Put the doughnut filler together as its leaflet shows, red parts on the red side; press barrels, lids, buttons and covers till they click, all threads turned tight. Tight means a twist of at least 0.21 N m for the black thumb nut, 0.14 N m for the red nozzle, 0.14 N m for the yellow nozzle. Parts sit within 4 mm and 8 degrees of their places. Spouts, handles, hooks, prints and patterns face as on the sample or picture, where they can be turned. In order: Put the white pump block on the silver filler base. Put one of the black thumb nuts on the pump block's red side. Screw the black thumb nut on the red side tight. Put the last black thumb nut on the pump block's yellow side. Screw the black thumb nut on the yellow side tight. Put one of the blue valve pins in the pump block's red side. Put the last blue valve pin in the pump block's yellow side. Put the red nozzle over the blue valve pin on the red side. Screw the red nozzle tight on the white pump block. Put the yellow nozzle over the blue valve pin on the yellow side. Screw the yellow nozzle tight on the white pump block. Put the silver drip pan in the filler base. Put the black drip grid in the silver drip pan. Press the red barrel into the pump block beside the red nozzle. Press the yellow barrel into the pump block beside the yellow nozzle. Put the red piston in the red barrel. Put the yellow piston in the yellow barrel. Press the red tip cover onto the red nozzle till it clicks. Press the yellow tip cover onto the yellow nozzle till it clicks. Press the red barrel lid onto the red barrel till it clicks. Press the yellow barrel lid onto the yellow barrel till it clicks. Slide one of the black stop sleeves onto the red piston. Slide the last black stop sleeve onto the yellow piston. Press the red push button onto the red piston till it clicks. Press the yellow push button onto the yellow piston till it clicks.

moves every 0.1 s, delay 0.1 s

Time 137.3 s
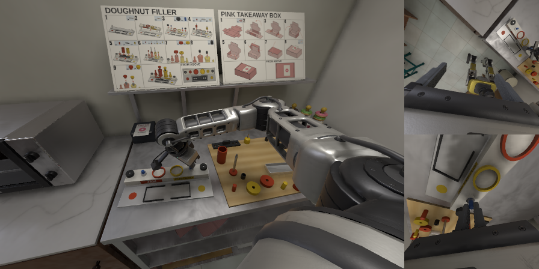C536 R489603341523593529422500562011e547545338 L416506256500600500580500561110e405476189 E462536

R500510500
R500507500
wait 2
R500502500
R499500500
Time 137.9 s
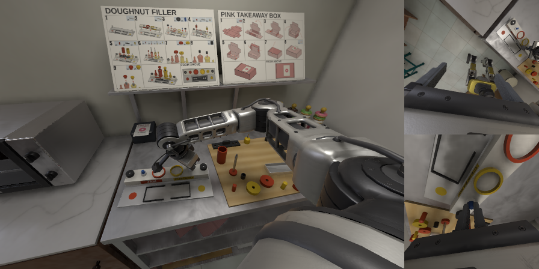C536 R489605341524593529422500562011e547546338 L416506256500600500580500561110e405476189 E462536

hold
R499500500500500501511
hold
hold
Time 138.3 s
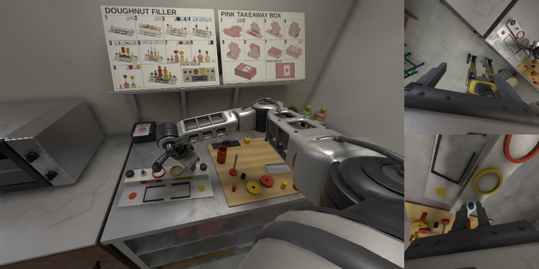C536 R489605341523593529422500562022e547546337 L416506256500600500580500561110e405476189 E462536

hold
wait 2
R501489500500498500500
R503478499499496500500
R511471498498491501500
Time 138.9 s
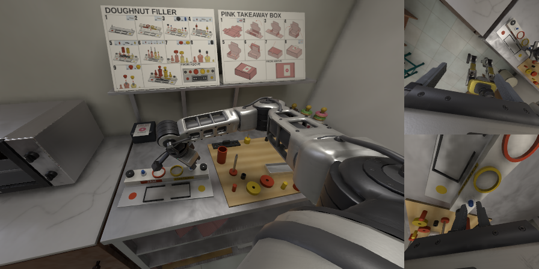C536 R489601341522593529420500560022e548544338 L416506256500600500580500561110e405476189 E462536

R521471497497486502500
R531476496496485502500
R538483495495485502503
R541490494495484502500
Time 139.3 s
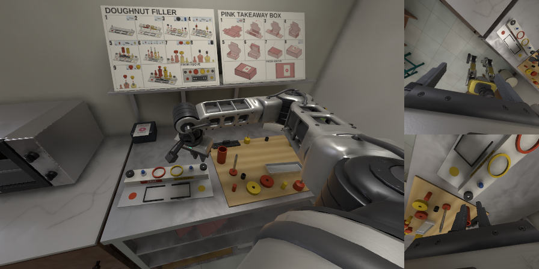C536 R502590339512595528409500541024e567538334 L416506256500600500580500561110e405476189 E462536

R542495494495484502500
R542498494495484501500
R543499494496484500504
R543501493496484500500
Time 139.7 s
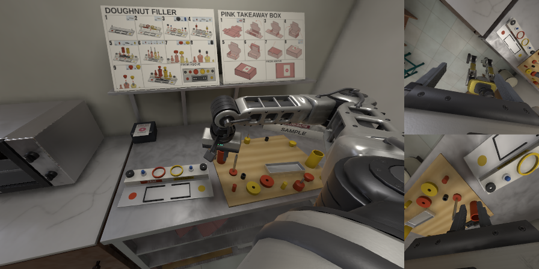C536 R521588336504597523402500517029e591534321 L416506256500600500580500561110e405476189 E462536

R543502493495484500500
R545503494495484500500
R547504493495484500505e535493445
R549504492495484499500
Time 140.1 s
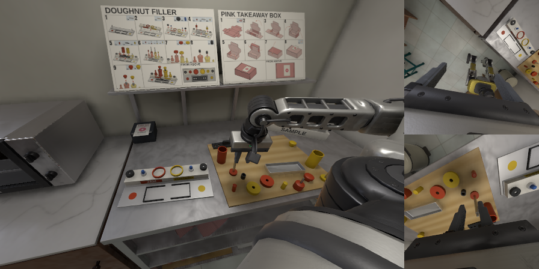C536 R540590333499599516400500493034e608530298 L416506256500600500580500561110e405476189 E462536

R550504493495484499500
R552505493495484499500
R551505493496484499505
R551505492496483498500e506495458
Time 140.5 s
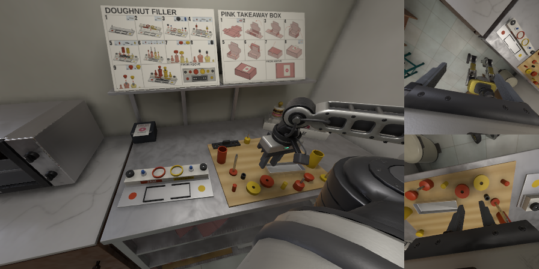C536 R562592330496600509405499470039e615526275 L416506256500600500580500561110e405476189 E462536

R551505492496483497500e503496464
R551506493496484497500e501497471
R549508493496484497505
R540511494497487498500
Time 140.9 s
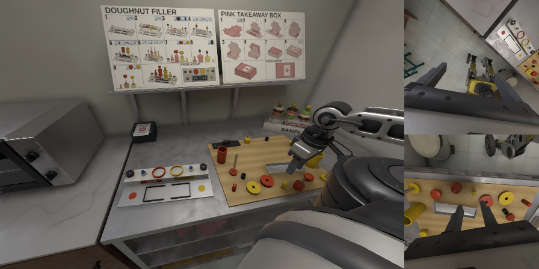C536 R585595327498600502415500448044e616525262 L416506256500600500580500561110e405476189 E462536

R528513496497491498500
R514511498499495499500
R504507500
hold
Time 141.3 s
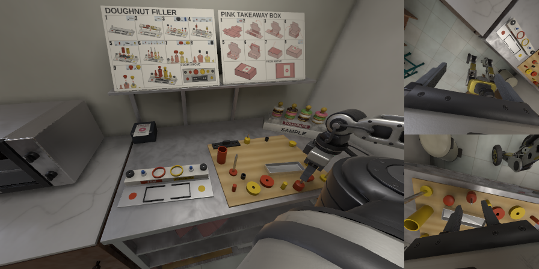C536 R592599325499600500420500441044e616525260 L416506256500600500580500561110e405476189 E462536

hold
hold
R499509500
R499518500
R500523500e500506509
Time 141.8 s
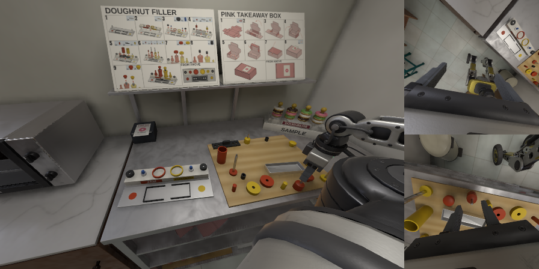C536 R592602325500600500419500441044e616525261 L416506256500600500580500561110e405476189 E462536

R500524500e500507509
R499524500500500500500e500507510
R500522500e500507509
R500515500
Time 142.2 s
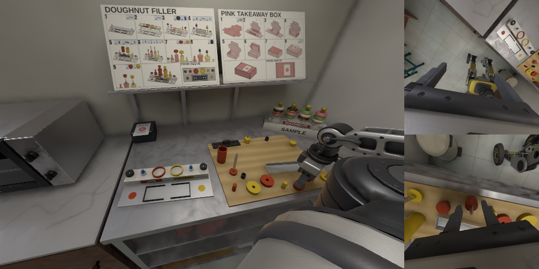C536 R592612325500600500419500441044e616527265 L416506256500600500580500561110e405476189 E462536

R500508500
hold
hold
R500500500500500500460
